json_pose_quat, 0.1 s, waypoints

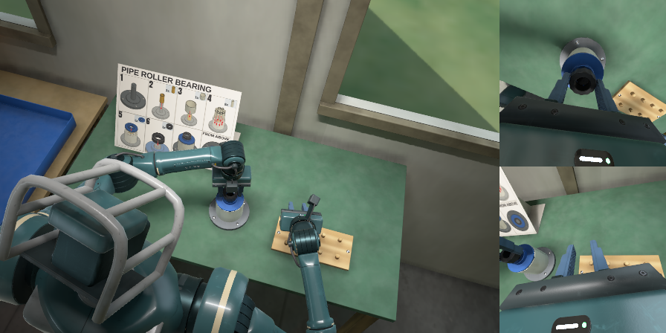R 468 -323 166, 78 16 -60, 19 -98 -1, 28. L 477 -115 130, 2 1 -100, 31 -95 0, 47. Base. Camera -162 -266 1262, 55 9 -83, 26 -96 7
{"right": {"position": [0.468, -0.323, 0.166], "rotation": [0.046, -0.892, -0.085, -0.442], "gripper": 0.028}, "left": {"position": [0.477, -0.115, 0.130], "rotation": [0.002, -0.988, -0.156, -0.008], "gripper": 0.047}, "base": [0.000, 0.000, 0.000]}

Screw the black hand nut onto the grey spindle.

{"left": {"position": [0.477, -0.115, 0.125], "rotation": [0.002, -0.988, -0.155, -0.008], "gripper": 0.041}, "base": [0.000, 0.000, -0.001]}
